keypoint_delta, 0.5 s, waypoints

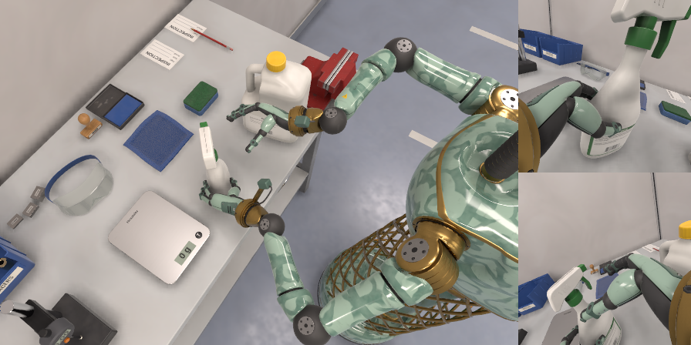R -53 724 452, -82 38 -42, -46 0 89, 78, tips 13 -7 104, 17 83 106, 3 86 105. L -108 867 394, -14 53 84, 99 1 16, 49, tips 14 -15 104, 17 -77 107, 3 -76 106. Camera 969, -2 90 44, 100 2 0

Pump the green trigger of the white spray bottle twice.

R456520479491500518510500481t500510501i500496500m500495500 L499501500485501497515502502t501474493i499513501m501515498
